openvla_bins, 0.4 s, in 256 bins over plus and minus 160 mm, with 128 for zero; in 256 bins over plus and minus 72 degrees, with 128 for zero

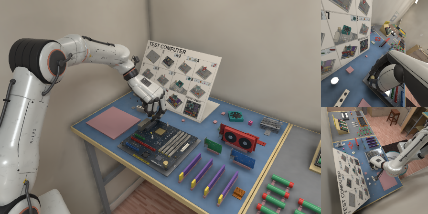R -31 31 1056, 4 83 56, 90 22 -38, 10, tips 20 49 177, 33 81 178, 9 80 177, -14 61 80, -31 59 72. Base. Camera 667, -4 -83 -56

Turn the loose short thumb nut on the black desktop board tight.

128 127 126 126 80 95 26 128 126 128 128 130 128 128 130 128 128 128 128 128 128 128 128 128 128
